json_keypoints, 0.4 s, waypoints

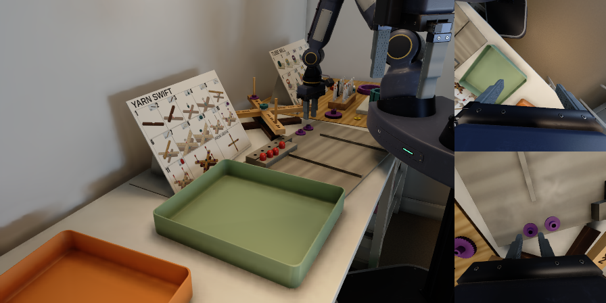R 238 -454 67, 0 0 -100, 88 47 0, 32. L 419 324 404, 0 0 -100, 0 100 0, 110. Base. Camera 749 803 540, -13 -90 -42, -99 16 -3
{"right": {"points": [238.7, -454.2, 187.3, 215.1, -466.0, 67.3, 261.4, -441.4, 67.2]}, "left": {"points": [419.1, 324.2, 524.5, 418.9, 389.2, 404.5, 418.9, 259.2, 404.5]}, "base": [0.0, 0.0, 0.000]}

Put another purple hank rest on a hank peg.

{"right": {"points": [240.2, -455.4, 150.9, 217.3, -468.1, 30.9, 263.3, -443.1, 30.9]}, "left": {"points": [419.3, 324.1, 524.4, 419.1, 389.2, 404.4, 419.1, 259.2, 404.3]}, "base": [-0.2, -0.2, 0.000]}
